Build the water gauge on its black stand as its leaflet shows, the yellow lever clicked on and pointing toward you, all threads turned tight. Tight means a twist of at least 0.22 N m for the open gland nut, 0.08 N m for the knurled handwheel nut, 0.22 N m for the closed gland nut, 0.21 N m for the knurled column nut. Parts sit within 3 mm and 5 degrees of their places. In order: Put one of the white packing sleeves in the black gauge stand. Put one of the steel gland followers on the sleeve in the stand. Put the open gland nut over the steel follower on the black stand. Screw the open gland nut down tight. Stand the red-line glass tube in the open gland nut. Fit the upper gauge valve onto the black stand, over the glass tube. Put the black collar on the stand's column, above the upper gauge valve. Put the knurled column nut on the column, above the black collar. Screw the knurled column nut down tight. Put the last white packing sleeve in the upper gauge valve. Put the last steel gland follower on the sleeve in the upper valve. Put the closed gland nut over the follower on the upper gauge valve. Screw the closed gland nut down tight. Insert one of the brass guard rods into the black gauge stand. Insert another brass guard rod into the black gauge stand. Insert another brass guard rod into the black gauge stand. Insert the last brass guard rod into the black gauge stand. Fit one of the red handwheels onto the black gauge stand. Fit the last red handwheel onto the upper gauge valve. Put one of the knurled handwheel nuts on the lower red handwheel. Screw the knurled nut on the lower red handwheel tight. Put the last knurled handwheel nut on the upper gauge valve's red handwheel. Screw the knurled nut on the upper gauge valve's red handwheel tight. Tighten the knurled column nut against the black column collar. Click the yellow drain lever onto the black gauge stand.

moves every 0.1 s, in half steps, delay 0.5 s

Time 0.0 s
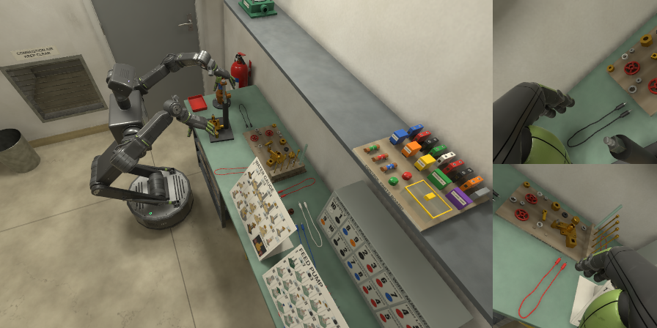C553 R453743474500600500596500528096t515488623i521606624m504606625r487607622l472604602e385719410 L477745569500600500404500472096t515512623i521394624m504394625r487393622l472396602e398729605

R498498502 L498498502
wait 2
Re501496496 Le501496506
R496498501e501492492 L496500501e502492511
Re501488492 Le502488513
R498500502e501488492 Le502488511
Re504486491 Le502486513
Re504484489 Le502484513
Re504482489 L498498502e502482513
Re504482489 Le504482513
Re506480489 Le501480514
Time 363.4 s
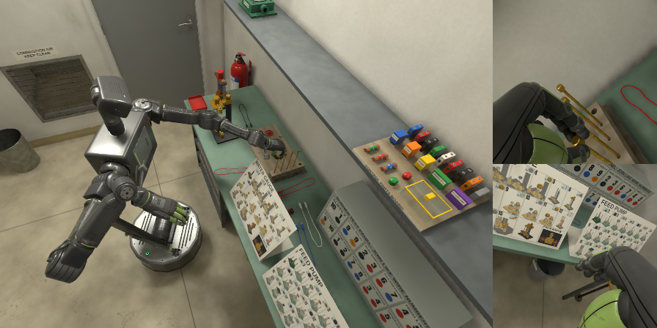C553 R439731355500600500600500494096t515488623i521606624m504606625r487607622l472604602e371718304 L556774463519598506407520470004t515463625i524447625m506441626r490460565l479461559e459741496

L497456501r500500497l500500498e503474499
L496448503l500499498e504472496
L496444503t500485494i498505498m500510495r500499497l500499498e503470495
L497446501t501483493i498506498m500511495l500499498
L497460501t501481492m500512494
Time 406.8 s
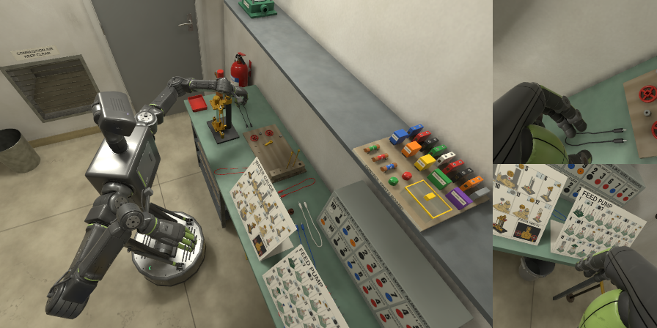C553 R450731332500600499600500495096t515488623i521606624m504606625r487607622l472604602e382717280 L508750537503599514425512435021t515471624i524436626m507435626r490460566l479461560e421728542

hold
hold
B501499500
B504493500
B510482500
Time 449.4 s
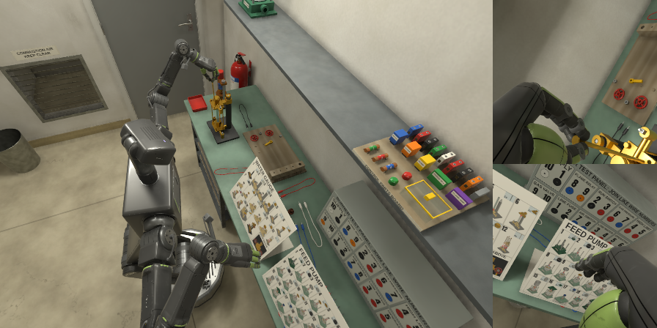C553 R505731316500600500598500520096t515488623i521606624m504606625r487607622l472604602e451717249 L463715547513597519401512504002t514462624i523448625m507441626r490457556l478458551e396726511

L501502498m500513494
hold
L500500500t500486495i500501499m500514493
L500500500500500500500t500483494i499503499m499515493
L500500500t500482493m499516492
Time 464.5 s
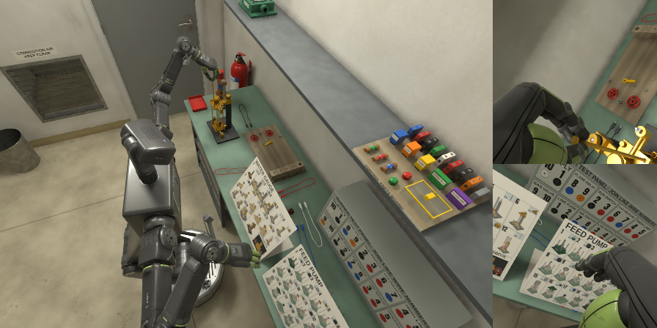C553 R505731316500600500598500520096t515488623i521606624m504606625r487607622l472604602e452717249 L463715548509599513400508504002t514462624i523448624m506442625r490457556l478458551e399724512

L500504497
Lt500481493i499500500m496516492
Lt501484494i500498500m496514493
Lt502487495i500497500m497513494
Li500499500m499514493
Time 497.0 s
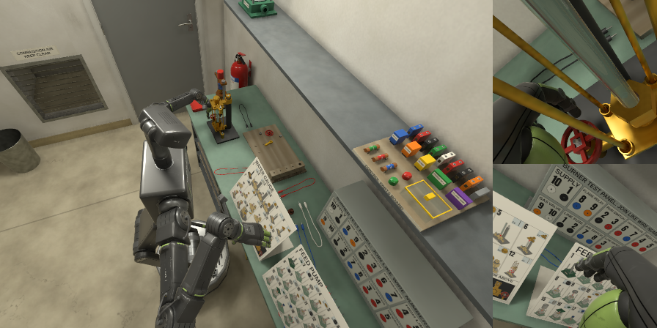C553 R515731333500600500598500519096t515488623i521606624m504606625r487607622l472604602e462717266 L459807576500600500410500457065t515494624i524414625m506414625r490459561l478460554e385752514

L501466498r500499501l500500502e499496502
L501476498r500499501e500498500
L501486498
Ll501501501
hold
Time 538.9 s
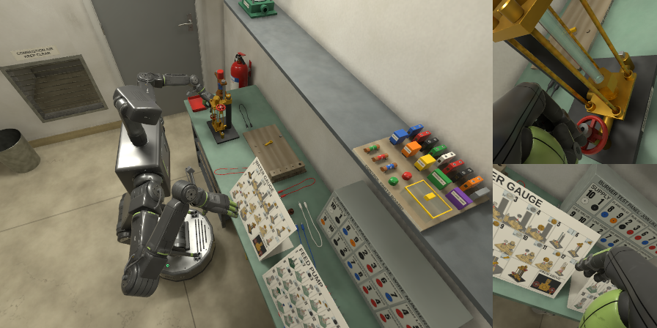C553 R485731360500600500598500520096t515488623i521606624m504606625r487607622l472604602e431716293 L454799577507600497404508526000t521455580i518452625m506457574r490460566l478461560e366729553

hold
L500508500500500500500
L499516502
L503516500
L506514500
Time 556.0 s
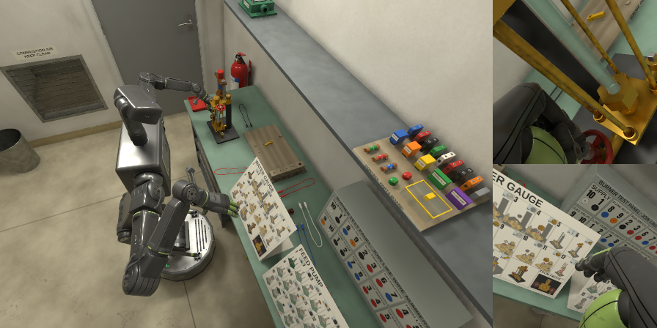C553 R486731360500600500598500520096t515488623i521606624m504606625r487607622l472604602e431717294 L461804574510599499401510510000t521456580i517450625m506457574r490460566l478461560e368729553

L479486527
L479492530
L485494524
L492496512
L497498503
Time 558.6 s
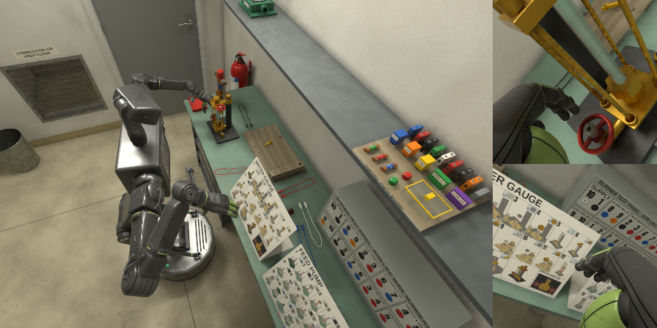C553 R485731360500600500598500520096t515488623i521606624m504606625r487607622l472604602e431716293 L455799578508600500401508492066t515493625i524412626m506412626r490460566l479461560e362728551

L511498496499464504500t500495500i500506500m500506500
L511498496499464504500t500496500i500505500m500503500
L510498495499466504500t500499499i500503499m500502499
L508498497497474503500t500492498i500506498m500505498r500500499l500500499
L504498498499482502500t500498500i500501500m500501500r500500501l501500500
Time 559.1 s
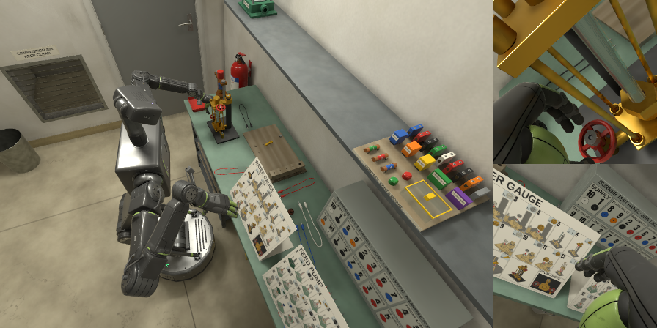C553 R485731360500600500598500520096t515488623i521606624m504606625r487607622l472604602e431716293 L458799577504600501408504460032t515477625i524430626m506431626r490460566l479461560e364725552

L501498498500490500500i500499501m500499501r500500501l501500500
L501498498r500500501
Li500499500
hold
hold
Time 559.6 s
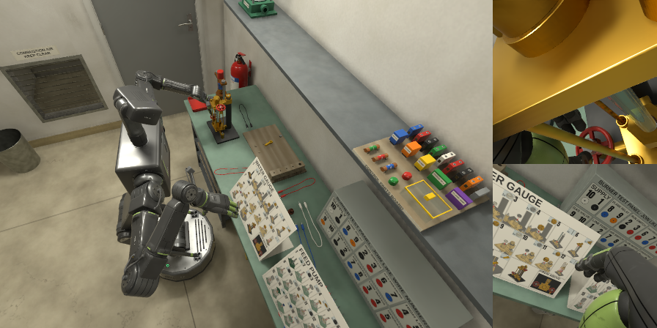C553 R485731360500600500598500520096t515488623i521606624m504606625r487607622l472604602e431716293 L460799576500600500422500438018t515470623i524437624m506437624r490460566l479461559e368726553

L500508497
L498516496
L500520497
L500516497
L500510497
hold
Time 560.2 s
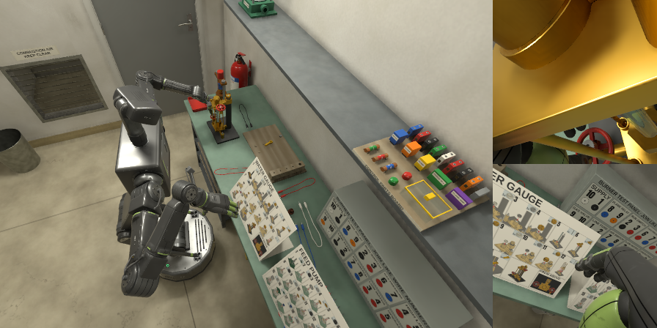C553 R485731360500600500598500520096t515488623i521606624m504606625r487607622l472604602e431716293 L460800576500600500423500436023t515472625i524434625m506434626r490460567l479461560e369726553

hold
hold
Lt500494500i500505500m500506500
hold
Li500505500m500506500
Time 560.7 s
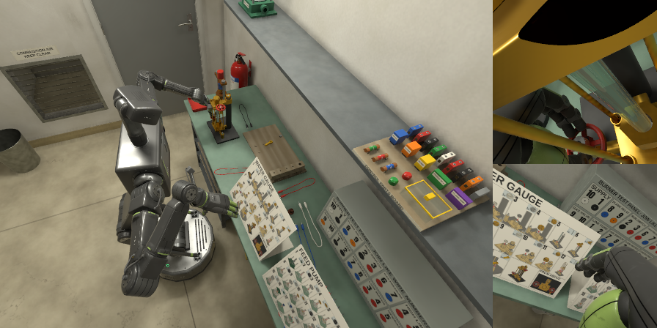C553 R485731360500600500598500520096t515488623i521606624m504606625r487607622l472604602e431716293 L460804575500600500423500436023t515472625i524434625m506434626r490460567l479461560e370726554

L500498500t500500499i500505500m500506500
Li500505500m500506500
Li500505500m500501499
Li500506500
Lt500499500i500506500
Lt500495499i499502499m500504499r500500499
Lt501486496i498505497m500508497r500500497l500500498
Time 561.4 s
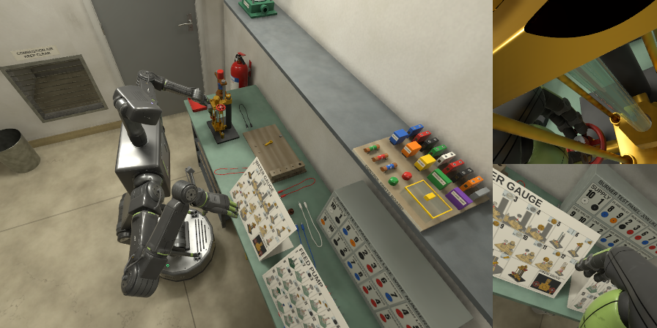C553 R485731360500600500598500520096t515488623i521606624m504606625r487607622l472604602e431716293 L460804575500600500423500436014t515470625i524441626m506441626r490460567l479461560e370726554

Lt502479493i498508495m499511495l500500497
Lt502481494m499509496r500500497
Lt501483495i498508497r500500497l501500497
Lr500500497
Lr500500497l501499498
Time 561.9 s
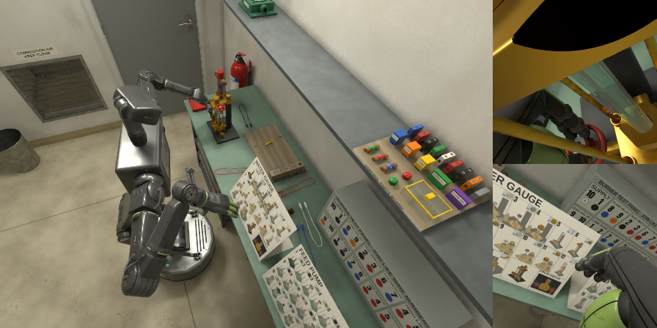C553 R485731360500600500598500520096t515488623i521606624m504606625r487607622l472604602e431716293 L460804575500600500423500436011t515470624i524446626m506442625r490460566l479461560e370726554

Lr500500497l500500498
hold
Lr500499497l500500498
L500498500500504500500
L500498500500522500500
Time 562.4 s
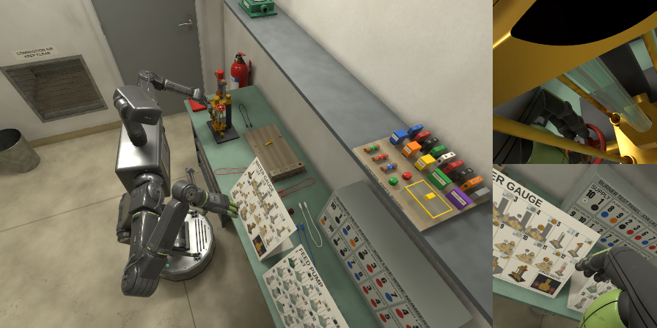C553 R485731360500600500598500520096t515488623i521606624m504606625r487607622l472604602e431716293 L460804575500600500423500436009t516468624i523446625m505443625r490460561l479461555e370726554

L498498499499542502500t500484495r500499499l500499499
Re500502500 L498498499499552502500t500482494e500482500
L498498499500552500500t499480493i498510496m500510495r499499499l500499499
L498498499500552500500t498478492i498511495m500511495r499499499l500499499
L500498500500550500500t497477491i498512495
L500498500498550499500m500511494r500498499l500499499
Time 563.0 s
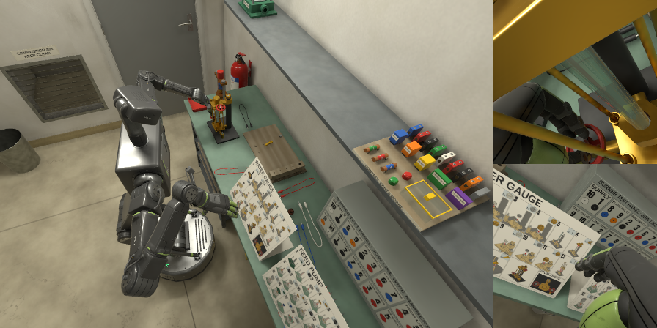C553 R485731360500600500598500520096t515488623i521606624m504606625r487607622l472604602e431716293 L460804575500600500416500446009t516468624i523446625m505444625r490459558l479460553e369725554

L501496498498548499500t495478491
L501496498498532499500
L503496497
L503496497500504500500t493478491m500510495
hold
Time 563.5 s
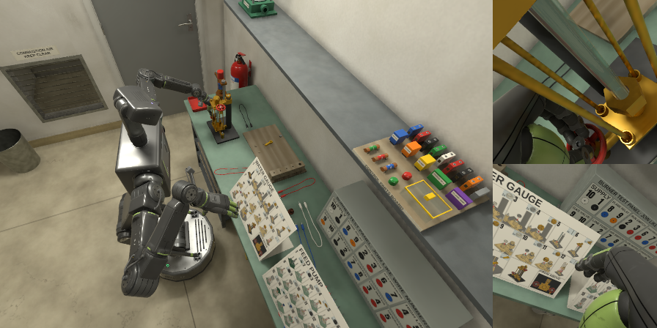C553 R485731360500600500598500520096t515488623i521606624m504606625r487607622l472604602e431716293 L460804575499600500400499490007t520467624i524446625m505444625r490458556l478459551e371724554

hold
Lt495482494i497509496m500508496
Lt497493498i499504499m500503499
Lt500501500i500499500m500499500
Lt500503500i500497500m500497500
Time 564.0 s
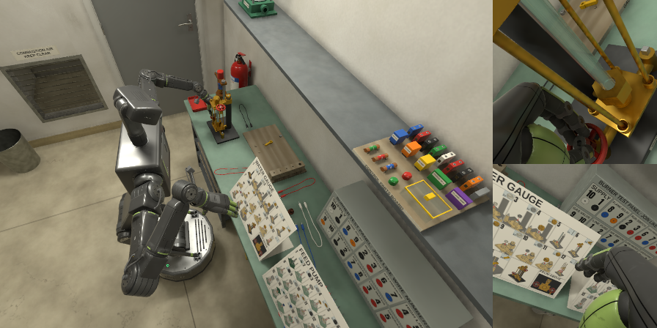C553 R485731360500600500598500520096t515488623i521606624m504606625r487607622l472604602e431716294 L460804575500600500400500509007t520467624i525446625m506445625r490457556l478458551e372725555

Lt500504500i500495500m500494500
Lt497505500i500489500m500490500r500501502l500501501
Lt496505500i500491500r500502506l501502505
Lt496502500r500502504l500502504
L498500499500498500500t497498500r500502507l501502506
L498500499502480501500
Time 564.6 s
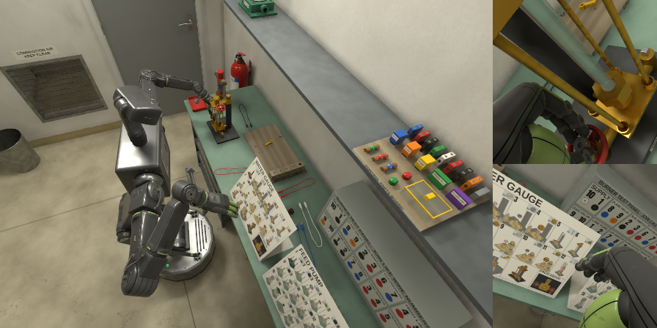C553 R485731360500600500598500520096t515488623i521606624m504606625r487607622l472604602e431716294 L460804575500600500400500509014t520472624i524443625m506442625r490457556l478458551e373725555

L497498500502460501500r500501505l501500504
L498496499500450500500i499500500r500500502l500500502
L498498499500450500500
L500498500501450498500l500500501
L500498500503448500500
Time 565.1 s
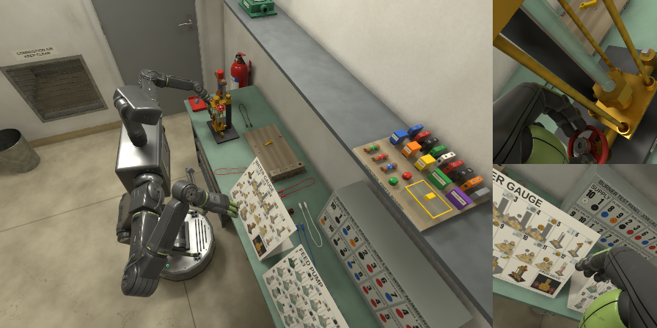C553 R485731360500600500598500520096t515488623i521606624m504606625r487607622l472604602e431716293 L460804575500600500400500503025t515473624i524434625m506434625r490460564l479461557e372725555

L500498500502444501500
L502496501501446498500
L502496501501466498500
hold
L500498500500498500500
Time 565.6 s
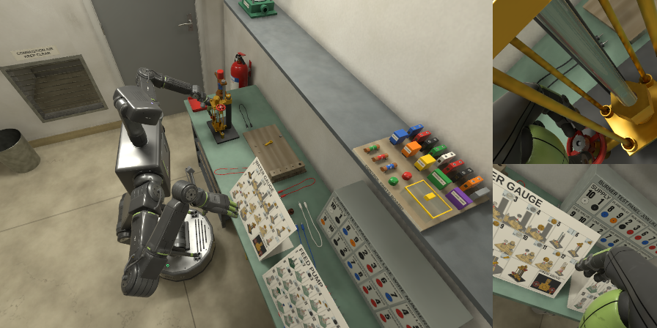C553 R485731360500600500598500520096t515488623i521606624m504606625r487607622l472604602e431716293 L460804575500600500409500458024t515473624i523434625m506434625r490460566l478461559e370722554

hold
Lt500495500i500505500m500504500
hold
Li500505500m500504500
Lt500501500i500505500m500504500
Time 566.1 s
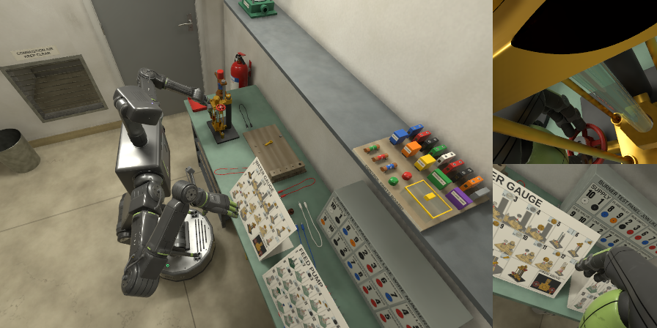C553 R485731360500600500598500520096t515488623i521606624m504606625r487607622l472604602e431716293 L460804575500600500423500436024t515473624i523434625m506434625r490460566l478461560e371723554

Li500505500m500504500
Li500505500m500504500
Li500506500m500504500
Li500506500m500504500
Li500501500m501504500
Li500500499m500505500
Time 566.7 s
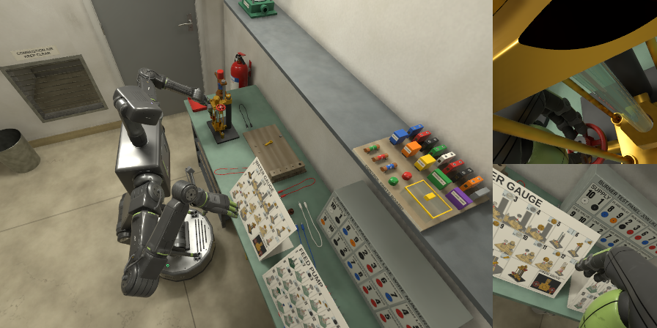C553 R485731360500600500598500520096t515488623i521606624m504606625r487607622l472604602e431716293 L460804575500600500423500436015t515471625i523441626m506440625r490460566l478461560e371723554

Lt501491498i499506498m500502499
Lt502482495i498510496m499506496r500500498l501500497
Lt502474491i497514495m499509494r500500497
Lt502481494i497511496m500508496
Lr500500497l501500497
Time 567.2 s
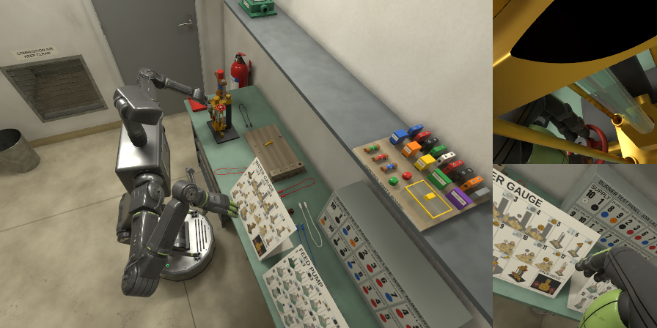C553 R485731360500600500598500520096t515488623i521606624m504606625r487607622l472604602e431716293 L460804576500600500423500436013t515472625i524445626m506444626r490460566l478461560e371723554

Lm500508496r500500497
hold
Lr500500497l500500498
hold
hold
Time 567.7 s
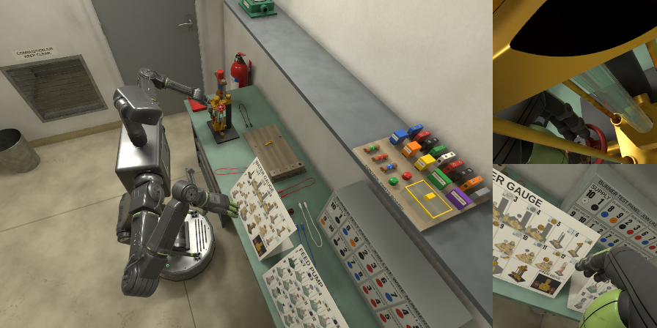C553 R485731360500600500598500520096t515488623i521606624m504606625r487607622l472604602e431716293 L460804575500600500423500436009t515469624i524447626m506444625r490460563l479461556e371723554

Lr500499498l500499498
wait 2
L498498499500520500500r499499499l500499499
L498498499499542502500
L498498499499550502500e500482497
L498498499500550500500t501479493i497513495m499509495r500498499l500499499
L498498499500548500500t500477492i497514494m499510495
L500498497498546499500t498476491i496515493
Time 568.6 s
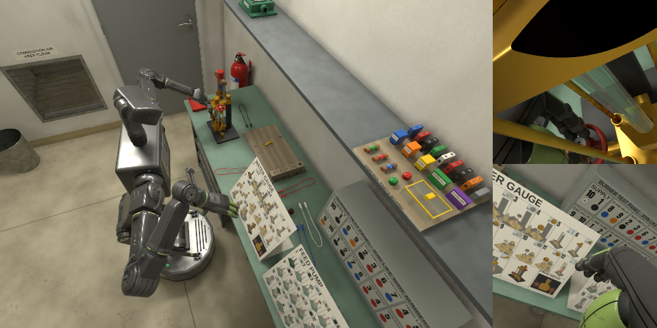C553 R485731360500600500598500520096t515488623i521606624m504606625r487607622l472604602e431716293 L460804575500600500422500438009t515469624i524446626m506444625r491459557l479460552e371723554

L500498497498546499500i495516493m500510495
L500498497500546500500t495478491
L500498497500542500500
L501496496500526500500t492478491i497518492m501508495
L501496496500508500500
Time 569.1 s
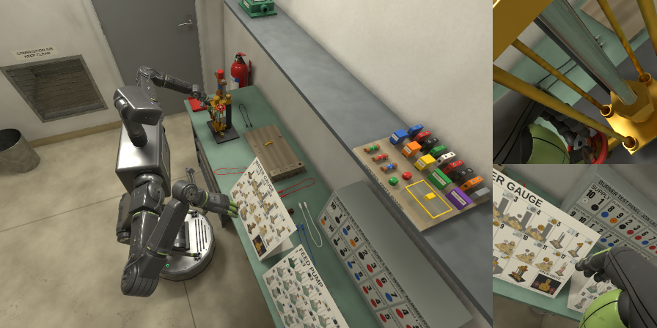C553 R485731360500600500598500520096t515488623i521606624m504606625r487607622l472604602e431716293 L460804575499600500402499478007t520467624i525446626m505446624r490457556l478458551e371721554

Lt489479492i497519492m501507496
hold
Lt494486495i498512495m500505497
Lt498496499i500503499m500501499
Lt501501500i501499500m500498500
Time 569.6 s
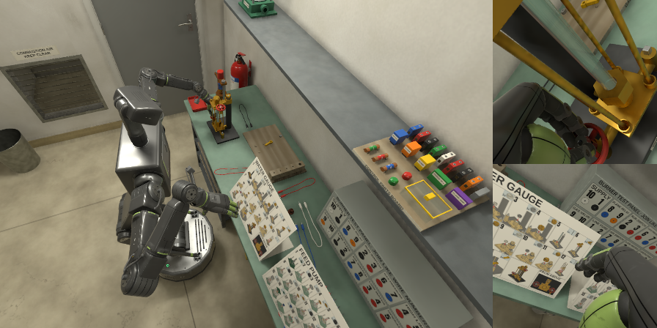C553 R485731361500600500598500520096t515488623i521606624m504606625r487607622l472604602e431716294 L460804576500600500400500509006t522467624i523444627m505447624r490457556l478458550e373723555

Lt500503500i500497500m500496500
Lt499506499i500492499m500491500r500500501l500500501
Lt495508500i500489499m501489501r500502504l500501503
Lt494504500i501493499r500501503l501503504
Lt495499501r500502506l500501504
Li501501500m500499500r500501505l500501502
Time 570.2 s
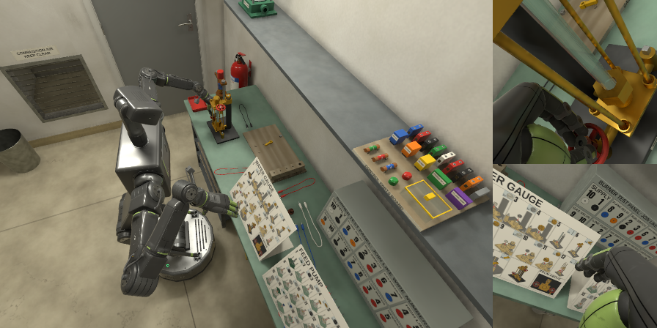C553 R485731361500600500598500520096t515488623i521606624m504606625r487607622l472604602e431716294 L460804575500600500400500509011t523469624i523442627m505445624r490457556l478458550e373723555

Lt498497500r500500504l500500502
Lr500500502
Lr500500502l501500502
hold
L498498499500494500500r500500502l500500502
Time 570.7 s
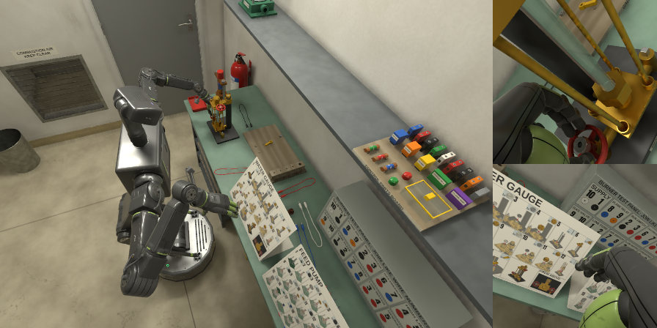C553 R485731360500600500598500520096t515488623i521606624m504606625r487607622l472604602e431716293 L460804575500600500400500509025t516474624i524433625m506434625r490459562l478460555e373723555

L497500500500474500500l500500502
L497500503502456501500e495474496
L497500500503452500500
L500498497501456498500l501500501
L501496498500460497500
L502496501500476500500
